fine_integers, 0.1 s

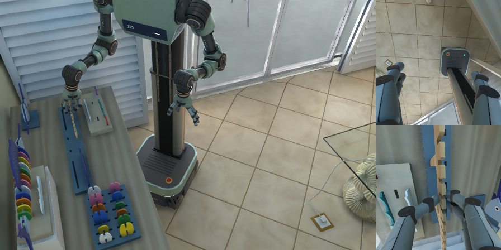R 395 -313 148, 15 -15 -98, 69 -69 21, 0, tips 0 -4 143, 12 13 147, -12 13 147. L 260 260 219, 0 0 -100, 0 -100 0, 126, tips 0 75 145, 12 -74 147, -12 -74 147. Base. Camera 1342 720 1375, -65 -26 -72, -40 92 3
39488,-31272,14817,27178,11311,1242,1,0,-429,14328,1152,1286,14726,-1151,1277,14748,26021,25953,21925,31409,-2,-33,12610,0,7515,14544,1151,-7409,14653,-1151,-7409,14653,0,0,0

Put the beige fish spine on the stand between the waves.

39154,-31245,18634,26641,12621,1367,0,0,998,13582,1152,-133,14142,-1151,-144,14103,26004,25946,21938,31407,-2,-34,12610,0,7515,14544,1151,-7410,14652,-1151,-7410,14652,7,2,-1
